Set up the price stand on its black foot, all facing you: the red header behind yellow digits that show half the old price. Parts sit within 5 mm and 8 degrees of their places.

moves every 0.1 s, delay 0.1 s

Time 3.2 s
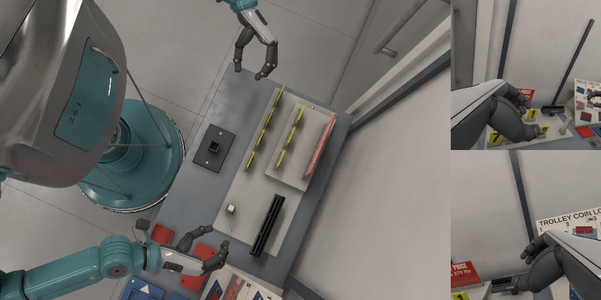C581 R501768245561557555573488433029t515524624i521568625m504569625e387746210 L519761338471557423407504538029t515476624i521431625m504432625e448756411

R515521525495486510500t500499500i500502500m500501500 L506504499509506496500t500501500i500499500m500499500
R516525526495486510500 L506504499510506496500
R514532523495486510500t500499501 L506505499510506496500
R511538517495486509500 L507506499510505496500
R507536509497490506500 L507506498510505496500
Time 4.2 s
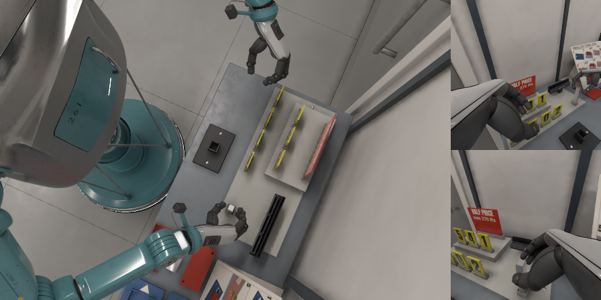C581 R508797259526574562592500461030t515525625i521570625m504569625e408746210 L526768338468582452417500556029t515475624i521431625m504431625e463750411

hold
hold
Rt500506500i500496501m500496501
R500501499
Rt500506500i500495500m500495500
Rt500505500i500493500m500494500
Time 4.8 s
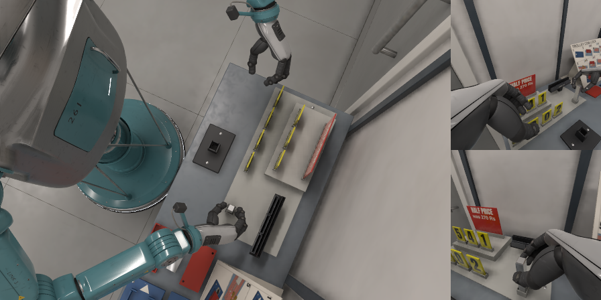C581 R508797259526574562592500461020t515530625i521566626m504565626e408746210 L526768338468582452417500556029t515475624i521431625m504431625e463750411

Rt500505500i500493500m500494500
Rt500505500i500494500m500494500
Rt500500499i500498499m500494499
Rt500506498i500496498m500498499
Rt501511497i500493498
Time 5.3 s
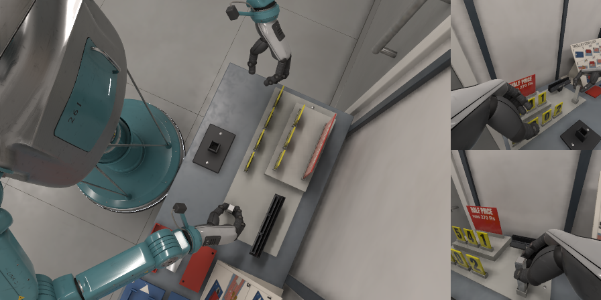C581 R508797259526574562592500461013t515531625i521560625m504559626e408746210 L526768338468582452417500556029t515475624i521431625m504431625e463750411

Rt501516495i500492497m500498498
Rt501514496
Ri499491497m500495498
hold
hold
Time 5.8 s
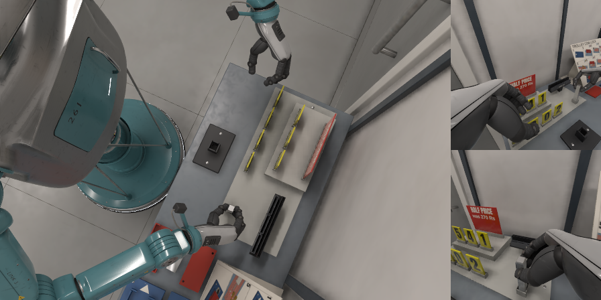C581 R508797259526574562592500461011t515534624i521560625m504560625e408746210 L526768338468582452417500556029t515475624i521431625m504431625e463750411

hold
hold
R499492501
R499483502e501493493
R499475504
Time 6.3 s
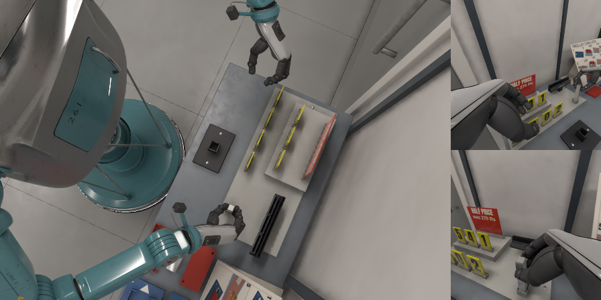C581 R508794259526574562592500461011t515534624i521560626m504560625e408745209 L526768338468582452417500556029t515475624i521431625m504431625e463750411

R498471509
R494473522500500501500
R491479535
R489487545 L500500500
R488492549
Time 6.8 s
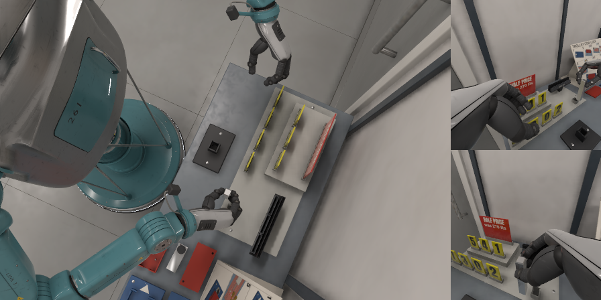C581 R505782273526574562592500461011t515534624i521560626m504560625e408748212 L526768338468582452417500556029t515475624i521431625m504431625e463750411

R487497551
R487499550e503521532
R489501547e503518531
R490503541e502515529
R493507528
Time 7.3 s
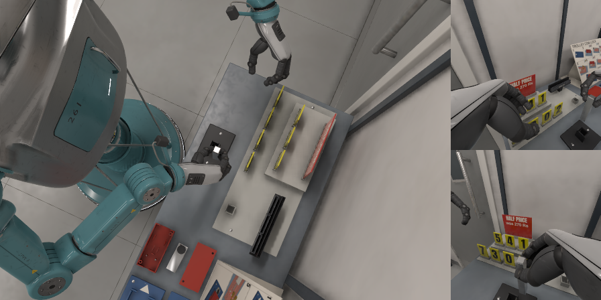C581 R498782298526574562592500461011t515534624i521560626m504560626e409758229 L526768338468582452417500556029t515475624i521431625m504431625e463750411

R496509515
R498507506
hold
hold
hold
R500501499500500499500
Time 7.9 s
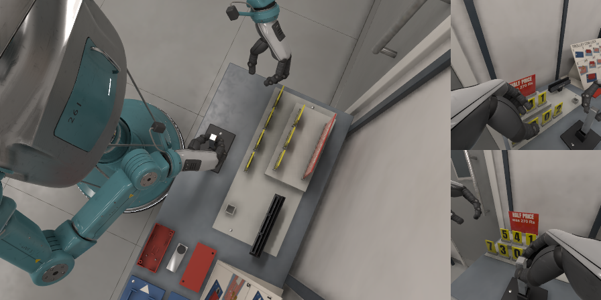C581 R497785302526574562592500461011t515534624i521560626m504560626e408760232 L526768338468582452417500556029t515475624i521431625m504431625e463750411

R500502498500502498500
R500504498
R500505500
R501506500
R500506500
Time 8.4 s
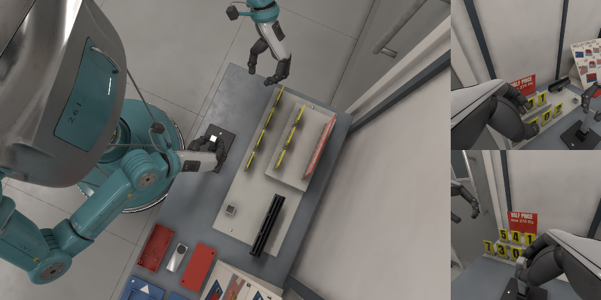C581 R497787301528574561591499459011t515534624i521560626m504560626e407761233 L526768338468582452417500556029t515475624i521431625m504431625e463750411

R500506500
R500506500
R500506500
R500505500
R500505500
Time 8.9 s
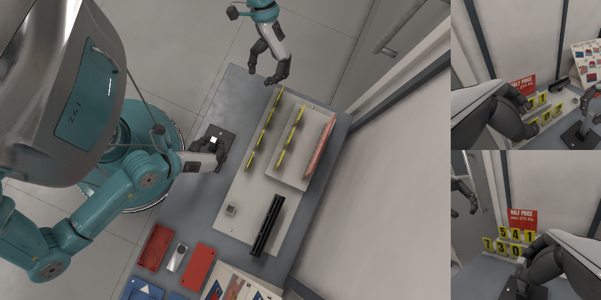C581 R497790301528574561591499459011t515534624i521560626m504560626e406761234 L526768338468582452417500556029t515475624i521431625m504431625e463750411

R500506500
R500506500
R500506500
R500506500
R500506500
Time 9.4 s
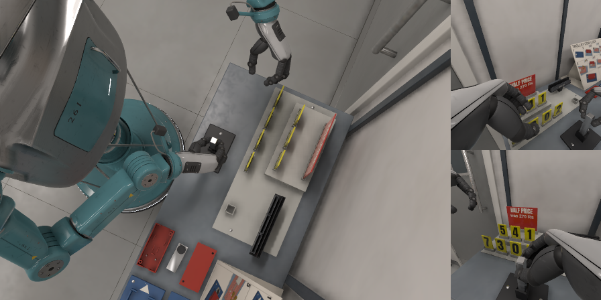C581 R497793301528574561591499459011t515534624i521560626m504560625e405761234 L526768338468582452417500556029t515475624i521431625m504431625e463750411

R500506500
R500505500
R500504500
hold
hold
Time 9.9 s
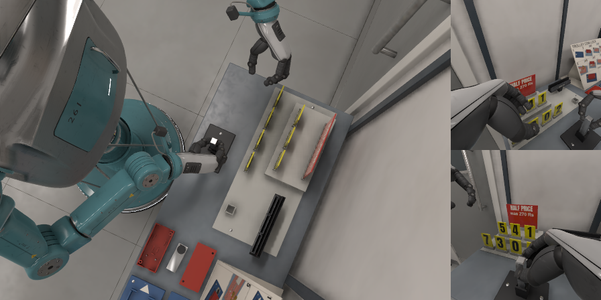C581 R497796301528574561591499459011t515534624i521560626m504560625e405762235 L526768338468582452417500556029t515475624i521431625m504431625e463750411

Rt502510497i499493498m500496498
Rt501503499i500498499m500499499
Rt500499500i500501500m500501500
Rt500499500m500502500
R500499500t500499500i500502500m500502500
Rt500498500i500502500m500503500
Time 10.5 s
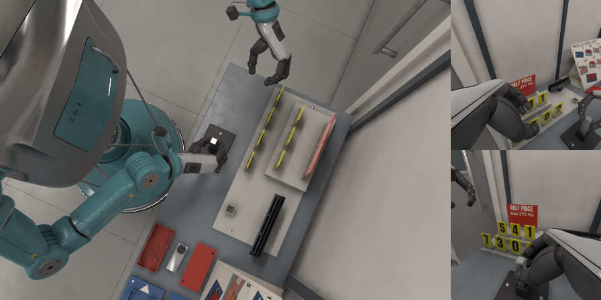C581 R497795301528574561591499459015t515531625i521561626m504562625e405762235 L526768338468582452417500556029t515475624i521431625m504431625e463750411

R500500500t500494500i500506500m500505500
Rt500491500i500510500m500509500
Ri500508500
hold
R500498500t500500499i500499500m501500500
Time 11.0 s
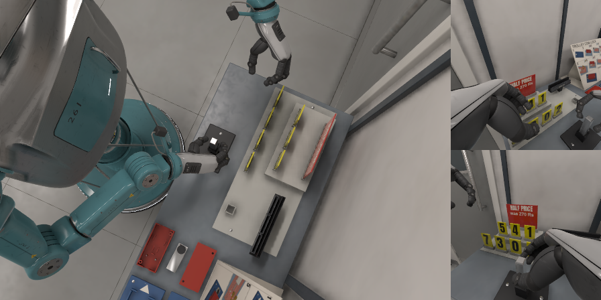C581 R497795301528574561591499459034t515523625i521571626m504571625e405762235 L526768338468582452417500556029t515475624i521431625m504431625e463750411

R500492500t500495500i500504500m500505500
R500483500i500505500m500505500e504498495
R501469500t500495500e509497493
R501460499e512496493
R504461495499500500500e515494492
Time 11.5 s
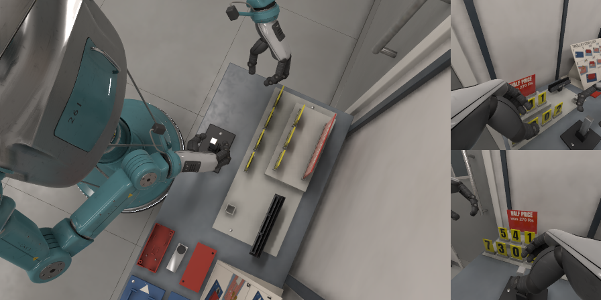C581 R498784301528574561591499459043t515518624i521576626m504576625e408761233 L526768338468582452417500556029t515475624i521431625m504431625e463750411

R508470488e516492489
R515484477498500501500e514490484
R521496468e512487480
R526505461498500501500e511485478
R529510457498500501500e511484478
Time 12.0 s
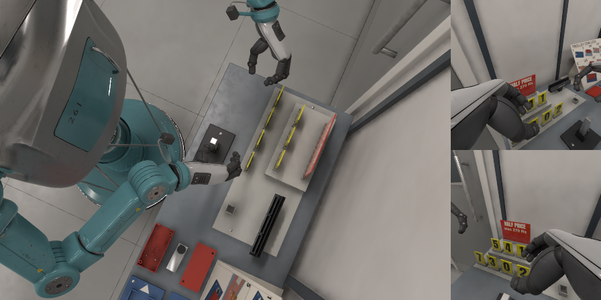C581 R506777288527576559591499459043t515517624i521576626m504576625e415755224 L526768338468582452417500556029t515475624i521431625m504431625e463750411

R530512456498500502500e512483480
R530512456497501501500e513483482
R529512455497501501500e514483484
R529512456498500501500
R529513456498500501500
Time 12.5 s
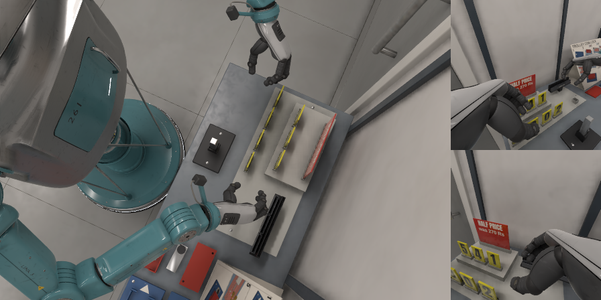C581 R522783265525579556591499459044t515517624i521576626m504576625e422746215 L526768338468582452417500556029t515475624i521431625m504431625e463750411

R527516459498500501500
R522523466497501501500
R516530475
R509534487
R504533494499500500500t500502500i500498500m500498500
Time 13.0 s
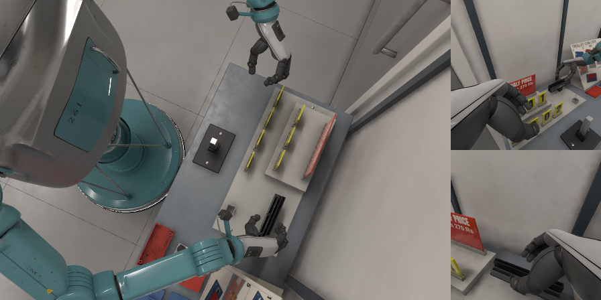C581 R532796249525581553591500458044t515517624i521576626m504576625e429743216 L526768338468582452417500556029t515475624i521431625m504431625e463750411

R501527499t500504500i500496500
R500520500t500502500i500498500
R500511500
hold
R500500500
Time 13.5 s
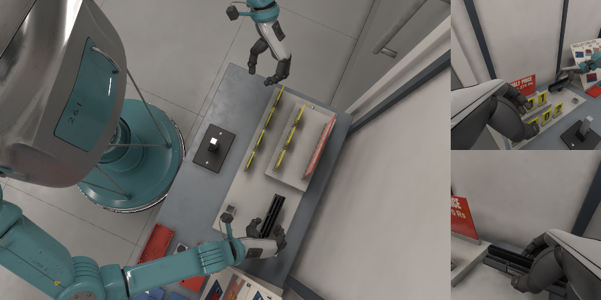C581 R533805249525581553591499459039t515520624i521574626m504574625e431744219 L526768338468582452417500556029t515475624i521431625m504431625e463750411

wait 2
Rt500504500i500494500m500495500
R500501501
Rt500504500i500494500m500495500
Rt500504500i500493500m500495500
Rt500504500i500494500m500495500
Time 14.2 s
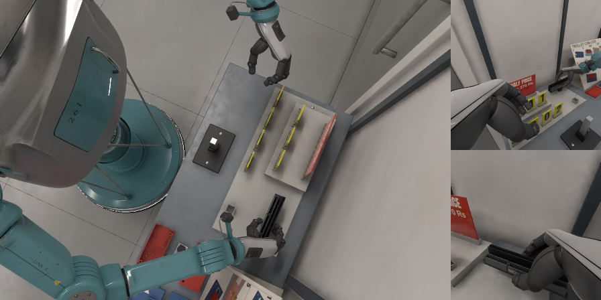C581 R533805249525581553591499459026t515525624i521565626m504567625e431745219 L526768338468582452417500556029t515475624i521431625m504431625e463750411

Rt500504500i500493500m500495500
Rt500499500i500498499m500495500
Rt500502500i500496499m500499500
Rt501509498i499493498m500498499
Rt501515496i499490497m500497498
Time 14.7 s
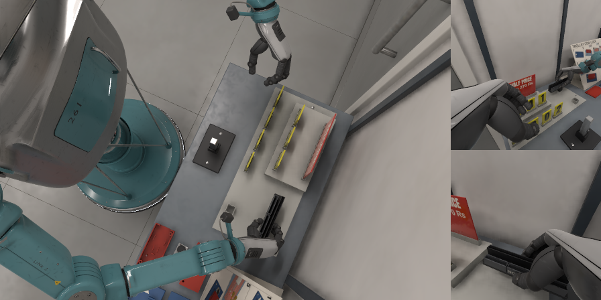C581 R533805249525581552591499459023t515525625i521563626m504564626e431745219 L526768338468582452417500556029t515475624i521431625m504431625e463750411

Rt501516496i499489497m500496498
Ri500488496m500495498
R499499500
R499492500
R499484500
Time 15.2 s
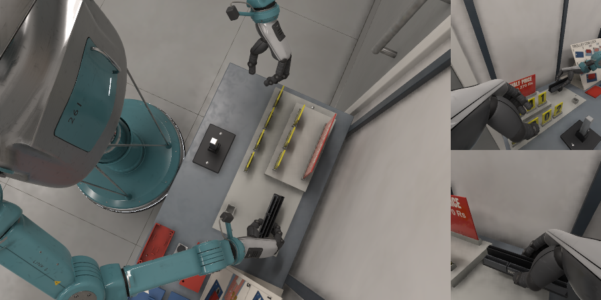C581 R533804249525582552591499459022t515527624i522562626m504564625e431745219 L526768338468582452417500556029t515475624i521431625m504431625e463750411

R499476501
R499472501
R497464505e496491487
R494458510
R488458518
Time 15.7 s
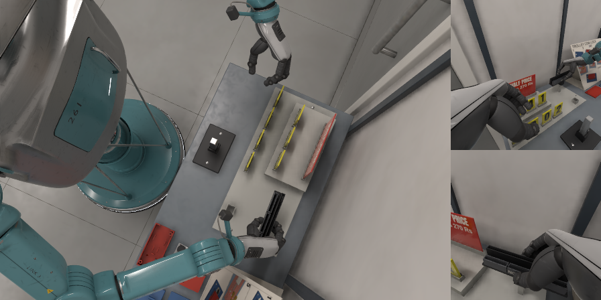C581 R531788251525582552591499458022t514527624i522562626m504564625e428741213 L526768338468582452417500556029t515475624i521431625m504431625e463750411

R483463526
R478473534
R475481539
R473488542
R473493543t503515496e495512512
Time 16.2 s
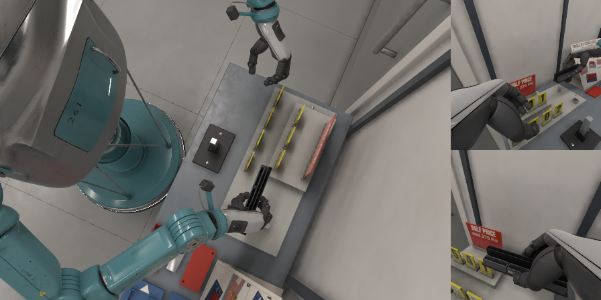C581 R519775269525582552591499458021t514527624i522562626m504564625e423745214 L526768338468582452417500556029t515475624i521431625m504431625e463750411

R473497543e496514515
R472499544e496516519
R472500544e496517522
R472500543e496516524
R474502540e496516524
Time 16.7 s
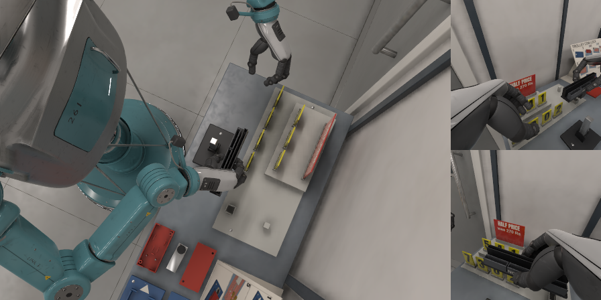C581 R504774291525581552591499458021t515526624i522562626m504564625e421753224 L526768338468582452417500556029t515475624i521431625m504431625e463750411

R478504534e496514522
R485507523e496509516
R492509513
R496507505
hold
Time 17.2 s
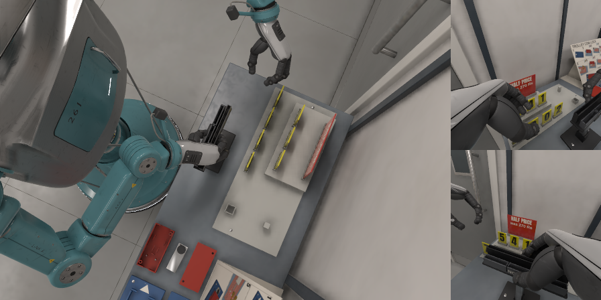C581 R497777302525581552591499459021t515526624i522562626m504564625e418758232 L526768338468582452417500556029t515475624i521431625m504431625e463750411

hold
hold
R501501500500501501500
R503503499499502502500
R503504499
R502505500
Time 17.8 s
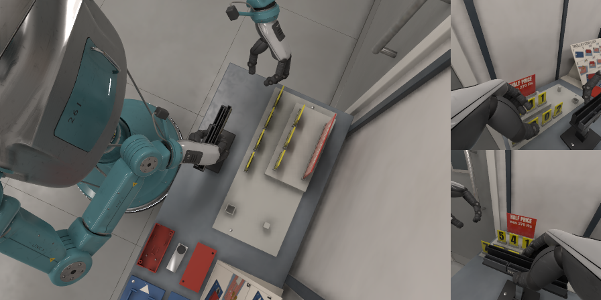C581 R498778302524582551590500457021t515526624i522562626m504564625e419758232 L526768338468582452417500556029t515475624i521431625m504431625e463750411

R500505500
R500505500
R500506500
R500506500
R499506500
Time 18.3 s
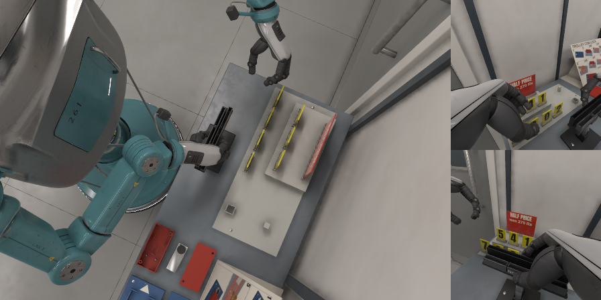C581 R498781302524582551590500457021t515526624i522562626m504564625e418758233 L526768338468582452417500556029t515475624i521431625m504431625e463750411

R499505500
R500505500
R500505500
R500506500
R500506500
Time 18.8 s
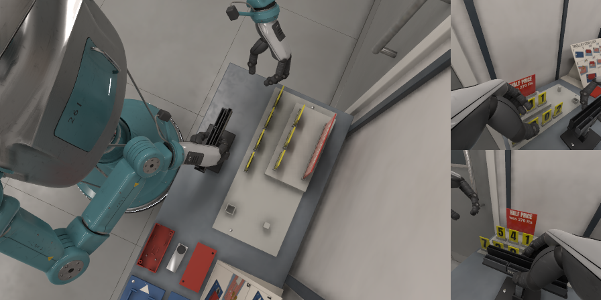C581 R498784302524582551590500457021t515526624i522562626m504564625e417759233 L526768338468582452417500556029t515475624i521431625m504431625e463750411

R500505500
R500505500
R500504500
hold
hold
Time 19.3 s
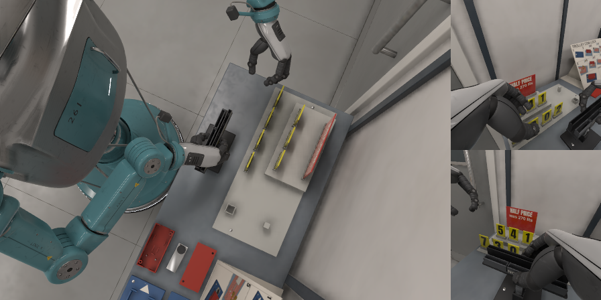C581 R498786302524582551590500457021t515526624i522562626m504564625e416759233 L526768338468582452417500556029t515475624i521431625m504431625e463750411

Rt502513497i499491497m500497499
Rt501505499i499496499m500499500
Rt500499500i500501500m500501500
Rt500499500m500501500
R500500500t500498500i501502500m500502500
Rt500498500i500502500m500503500
Rt500495500i500506500m500506500
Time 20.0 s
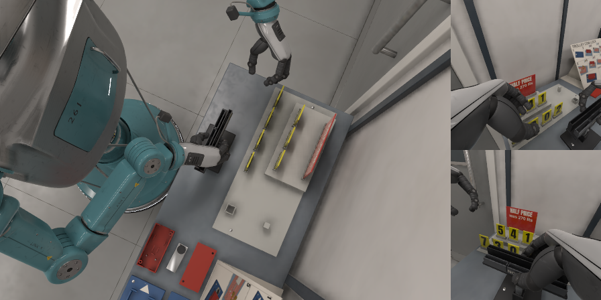C581 R498786302524582551590500457027t515524624i522565626m504566625e416759233 L526768338468582452417500556029t515475624i521431625m504431625e463750411

Rt500491500i500512500m500510500
Rt500494500
Rt500497500
Ri499502499
R500496500
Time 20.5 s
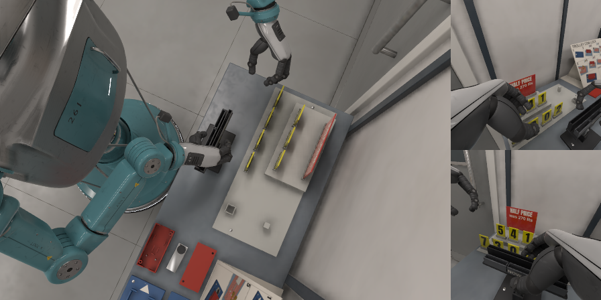C581 R498786302524582551590500457045t515517625i522577626m504576625e416759233 L526768338468582452417500556029t515475624i521431625m504431625e463750411

R500488500
R500478499e509496496
R499469497500499500500
R496467489500498500500
R492473479500497500500
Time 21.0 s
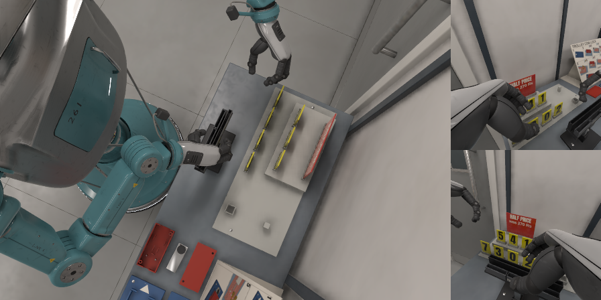C581 R497774300524582552591500458045t515517625i521577625m504576625e419757230 L526768338468582452417500556029t515475624i521431625m504431625e463750411

R487481468500495500500
R484487459501494500500e478476454
R481491453501494500500e471468448
R480492451501493500500
R480492452501493500500
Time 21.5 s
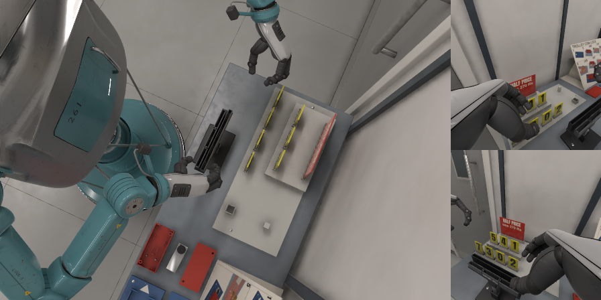C581 R489767279518582555595500468045t515517625i521577625m504576625e407743207 L526768338468582452417500556029t515475624i521431625m504431625e463750411

R481491453501494500500
R484493460501496500500
R488494470500497500500
R493497482500498500500
R497499492
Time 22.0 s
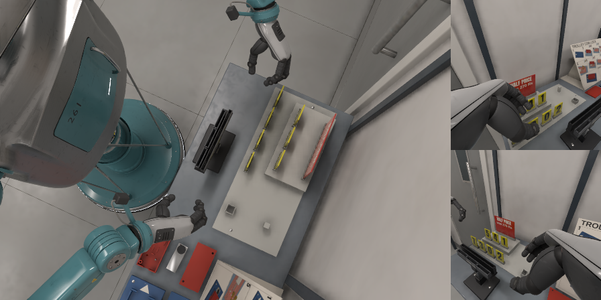C581 R481764260514581557597500475045t515517625i521577625m504576625e394723193 L526768338468582452417500556029t515475624i521431625m504431625e463750411

hold
hold
hold
L503506494t500496500i500503500m500504500
L507514488501498499500t500492499i500505499m500502500
L511524481501496499500t500499500i500501500
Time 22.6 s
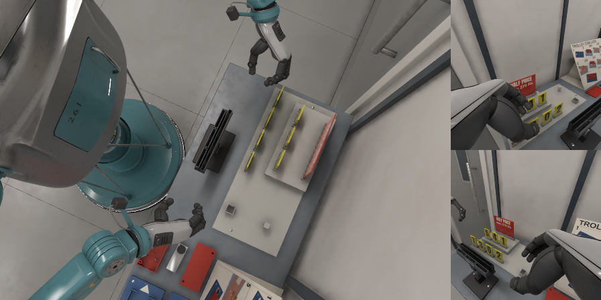C581 R481764260514581557597500475045t515517625i521577625m504576625e393722192 L527769337468582452417500556026t515474624i521433625m504433625e464751409

L514530476501494499500t500497500i500502500m500501500
L515535474502493499500t501486496i500509498m500505499
L514539476502493499500t500499500i500501500m500501500
L511542482502493499500t501491497i500506498m500504499
L507543488501494499500t499508503i500495502m500498501
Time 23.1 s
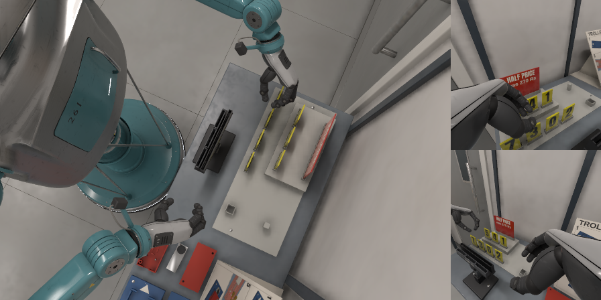C581 R481764260514581557597500475045t515517625i521577625m504576625e393723192 L534787325474583451411499547012t516465622i521438624m504436624e464756396

L503537494501496499500t499507502
L501530498t499505502i500498501m500500501
L500522499500499499500t500498500
L500516500t501493498i500505498m500503499
L500509500t500501500i500501500m500501500
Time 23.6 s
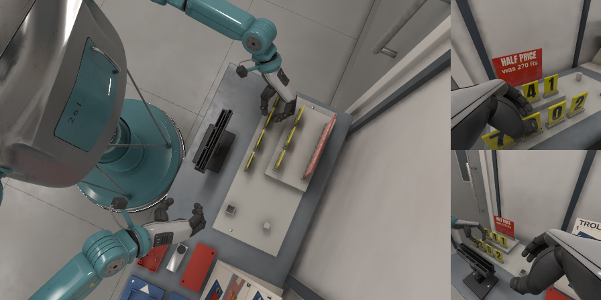C581 R481764260514581557597500475045t515517625i521577625m504576625e393723192 L536803322477584451409500542016t515468624i521437625m504436625e463758392

Lt500502501
Li500498501
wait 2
Lt500494500i500504500m500505500
L499501501
Lt500494500i500505500m500505500
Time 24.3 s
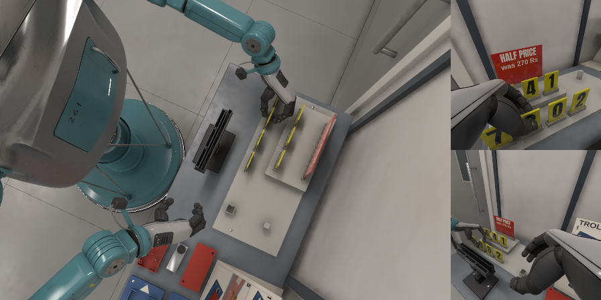C581 R481764260514581557597500475045t515517625i521577625m504576625e393723192 L536805322477584451409500542009t515465625i521440625m504441625e462758392

Lt500494500i500505500m500505500
Lt500495500i500505500m500505500
Lt500495500i500505500m500505500
Lt500497499i500501500m500501500
Lt500492497i500503498m500502498
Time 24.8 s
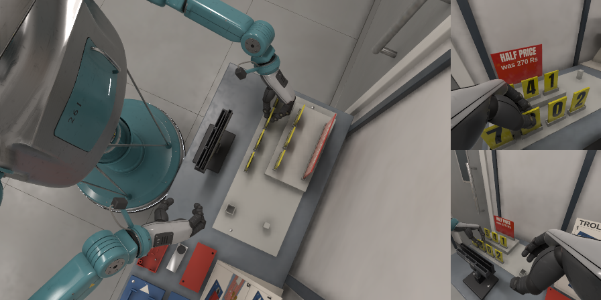C581 R481764260514581557597500475045t515517625i521577625m504576625e393723192 L535805322477584451409500542001t515461626i521445626m504445626e462758392

Lt501487495i499506497m500503497
Lt501486495i499507497m500504498
hold
Li500508497m500505498
Lt501488496
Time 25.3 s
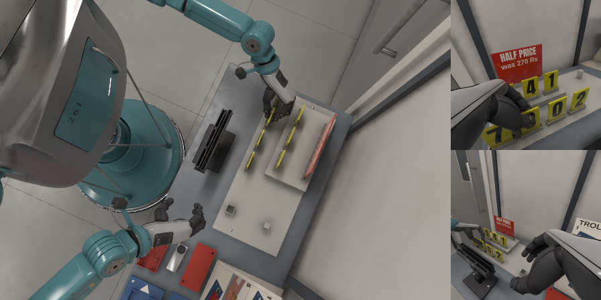C581 R481764260514581557597500475045t515517625i521577625m504576625e393723192 L535805322477584451409500542000t515459625i521445625m504445625e462758392

hold
hold
L500492500
L500481499
L501468500
L499458499
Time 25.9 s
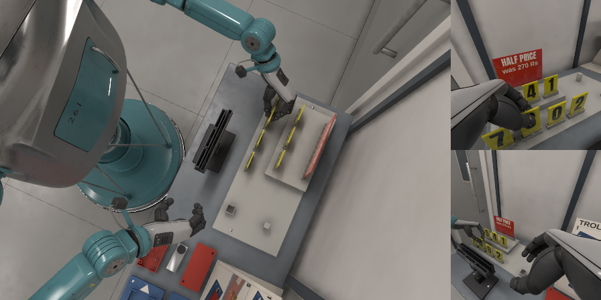C581 R481764260514581557597500475045t515517625i521577625m504576625e393723192 L535798322477584451409500542000t515459625i522445625m504445625e463758394

L497452499500499500500
L493450497e503497504
L487451494
L481454491500500500500
L474462487500499500500
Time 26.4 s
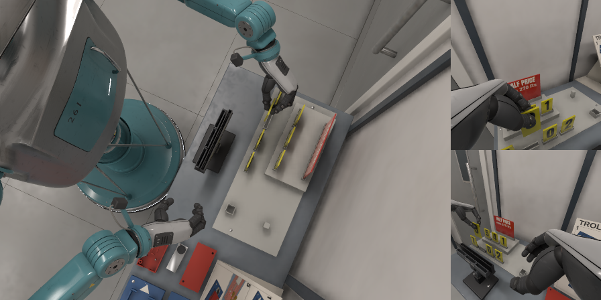C581 R481764260514581557597500475045t515517625i521577625m504576625e393722192 L529770319479584450409501540000t515459625i522445625m504445625e464756396

L467471484
L459482481499500500500
L455491479499500500500
L453497478
L455500479500499500500
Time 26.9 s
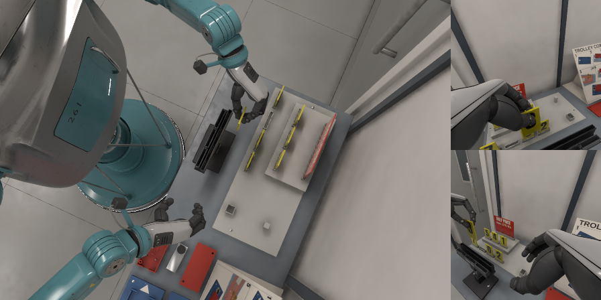C581 R481764260514581557597500475045t515517625i521577625m504576625e393722192 L509764310480584450408501539000t515459625i522445625m504445625e456760393

L462502482
L471505486
L482510492
L491512496
L498508499
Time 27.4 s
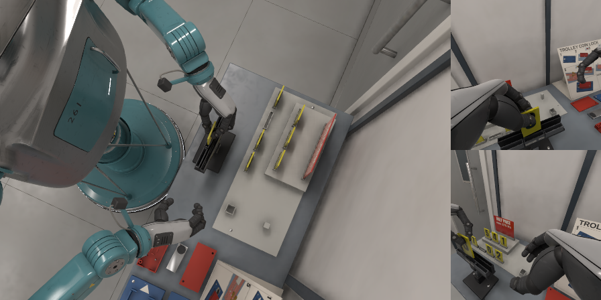C581 R481764260514581557597500475045t515517625i521577625m504576625e393722192 L496767304480584450408501539000t515459625i522445625m504445625e447764390

L500503500
hold
hold
L500500500
L500502500500503498500
L499504500500505497500
